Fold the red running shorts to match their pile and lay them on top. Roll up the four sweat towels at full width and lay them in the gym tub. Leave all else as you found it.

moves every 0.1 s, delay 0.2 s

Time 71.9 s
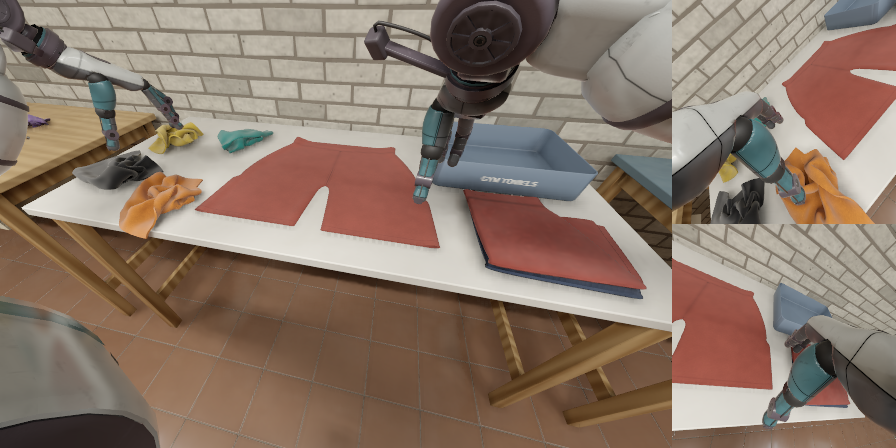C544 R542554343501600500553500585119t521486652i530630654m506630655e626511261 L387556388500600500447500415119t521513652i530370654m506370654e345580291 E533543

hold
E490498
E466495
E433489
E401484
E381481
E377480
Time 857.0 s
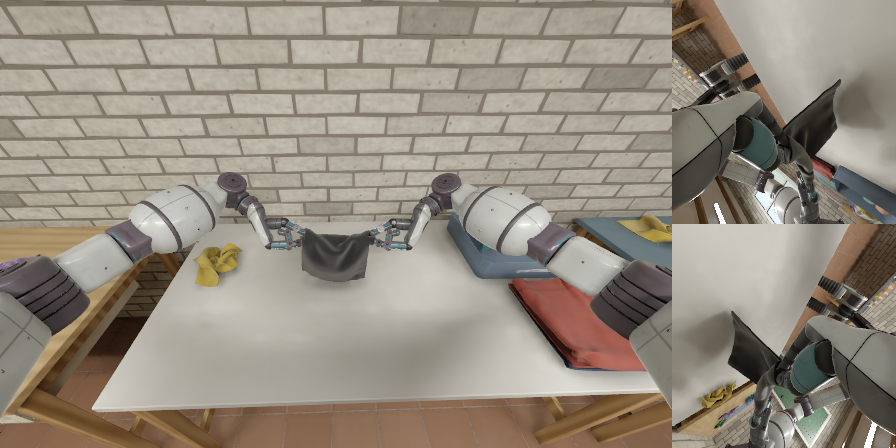C538 R528621391402518507505556417000t519548652i525569653m509556581e626584308 L471621391598518510502444583000t519452652i525430654m509444581e376583304 E500538

R500511483498500500500 L500511482497500501500
R500512483498500499500 L500512482
R501511484498500499500 L500512483498500501500
R500511484498500499500 L500512483
R500513483498500499500 L499512484498500501500
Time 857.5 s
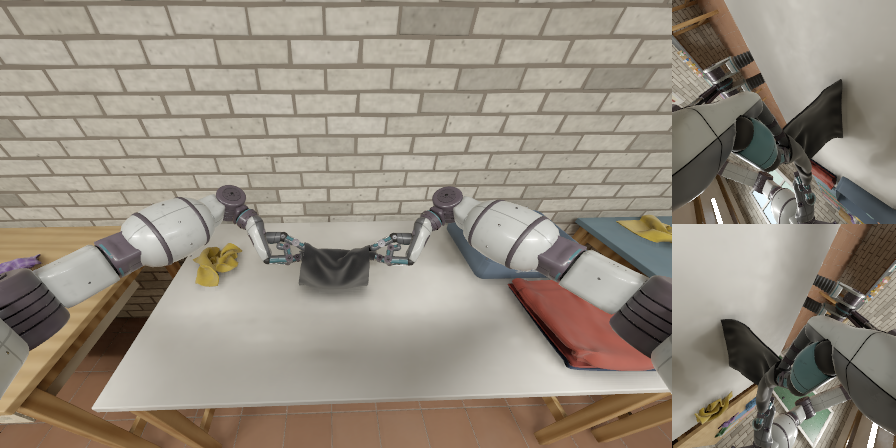C538 R528628382403521507505552415000t519548652i525569654m509556581e631586302 L471627381597521510502449586000t519452652i525430654m509444581e370585299 E500538

R500513484e508500491 L499512484
R500513484499500499500 L500512484499500501500
R500513484498500499500 L500513484499500502500
R501513484498500498500 L500513485
R501513485 L500514485499500501500
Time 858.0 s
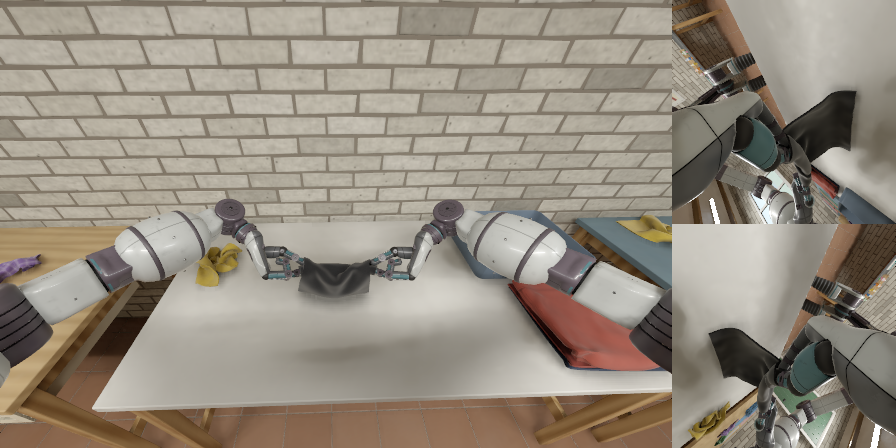C538 R528634374403523507505549413000t519548652i525569654m509556581e635587297 L471634373597523510503451587000t519452652i525430654m509444581e367587294 E500538

R500514486500500498500 L500514485499500502500
R499515486499500498500 L499514486499500502500
R500514486499500498500 L499514486499500502500
R500514486499500498500 L500515486499500502500
R500514486499500498500 L500515486499500502500
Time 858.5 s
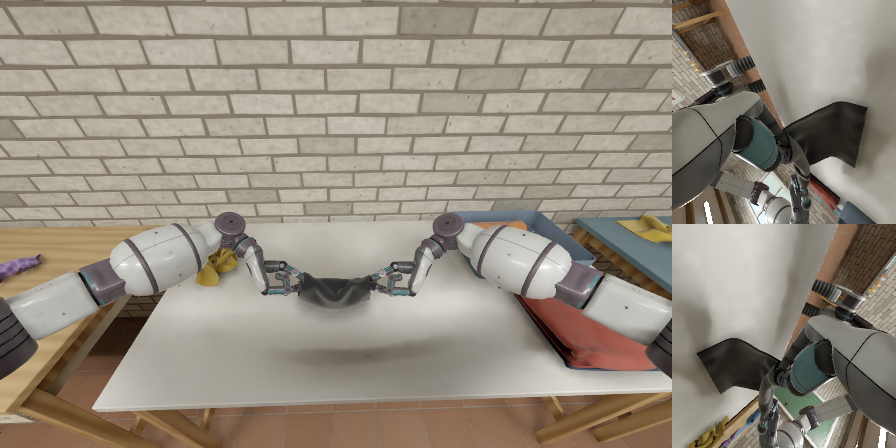C538 R529642365404526507506548412000t519548652i525569654m509556581e638589293 L471642365596526510504452588000t519452652i525430654m509444581e364589290 E500538

R500515486499500498500 L500515486499500502500e495500495
R500516487500500498500 L500515486500500502500
R500515487500500497500 L500515487500500503500
R500515487499500497500 L500515487499500503500
R500516487498500497500 L500516488499500503500
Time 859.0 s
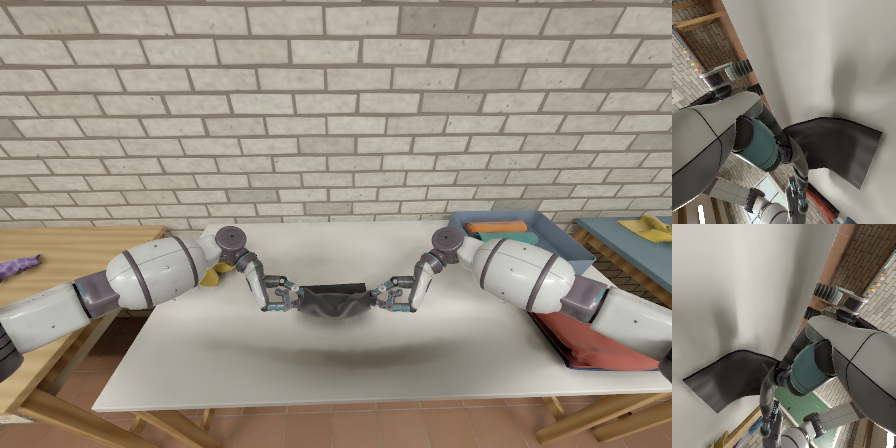C538 R529650358405530507508546412000t519548652i525569654m509556581e640591289 L471650357595530510505454588000t519452652i525430654m509444581e361590286 E500538

R500516488498500497500 L500516488499500503500
R500515489499500497500 L500515488499500503500
R500516488499500497500 L500515487499500503500
R500516486499500497500 L500515487499499503500
R500514486500500497500e503499496 L500515486499499503500
